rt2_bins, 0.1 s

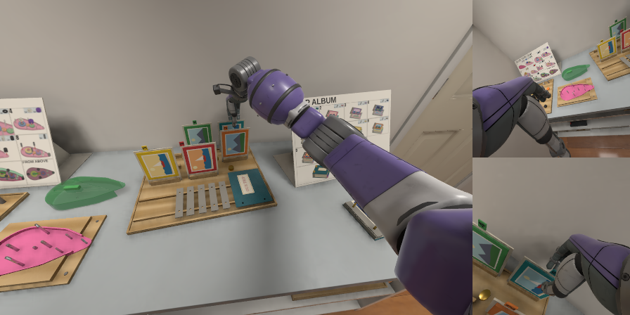R 706 -324 155, 2 -1 -100, 96 -29 2, 26, tips 15 26 125, 21 67 125, 4 67 125, -12 68 122. L 290 380 362, 0 0 -100, -100 0 0, 96, tips 15 12 123, 21 -106 124, 4 -106 125, -13 -107 122. Base. Head -29 39. Camera 177 -42 451, 68 -38 -63, -49 -87 0

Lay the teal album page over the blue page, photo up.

0 128 128 125 128 128 128 203 128 130 128 128 125 128 128 126 128 128 126 128 128 128 128 128 128 128 0 128 128 128 128 128 128 128 128 128 128 128 128 128 128 128 128 128
